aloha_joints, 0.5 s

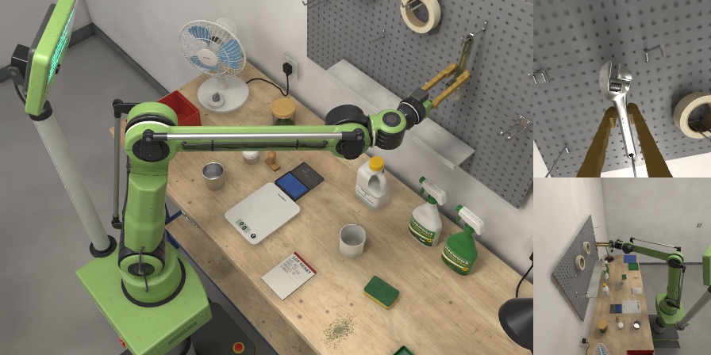R joints 36 14 96 98 37 -97, 855 -392 671, 100 2 6, -2 100 -2, 21. Torso joints 299. Camera -218 -997 1760, 36 49 -79, 76 -64 -5
[0.629, 0.236, 1.676, 1.703, 0.653, -1.693, 0.22, 0.299]

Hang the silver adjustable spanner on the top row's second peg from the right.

[0.627, 0.240, 1.681, 1.709, 0.651, -1.696, 0.00, 0.299]
